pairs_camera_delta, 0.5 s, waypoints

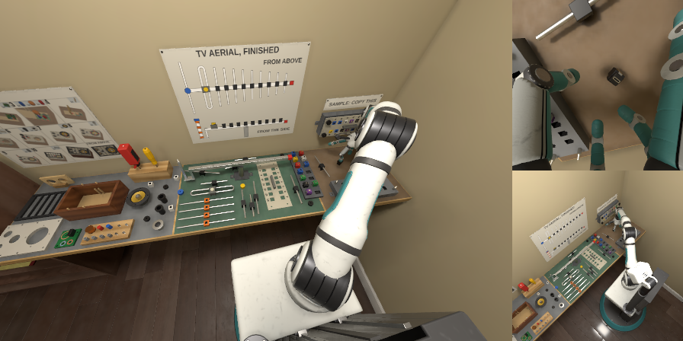R 491 -72 923, 0 65 76, 91 -32 27, 68, tips 0 -50 147, 112 -36 130, 23 31 147, -23 31 147, -113 -37 129. Base. Camera 758, 0 -64 -77

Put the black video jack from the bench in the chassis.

position x=-2 y=-2 z=+8 rotation rx=+0.1 ry=-17.7 rz=-20.9 grip=-30 thumb thumb_x=+0 thumb_y=+22 thumb_z=-1 index index_x=+0 index_y=+0 index_z=+0 middle middle_x=-7 middle_y=-9 middle_z=+0 ring ring_x=+7 ring_y=-10 ring_z=+0 little little_x=+0 little_y=+0 little_z=+0 | base forward=+0 left=+0 turn_left=+0.0
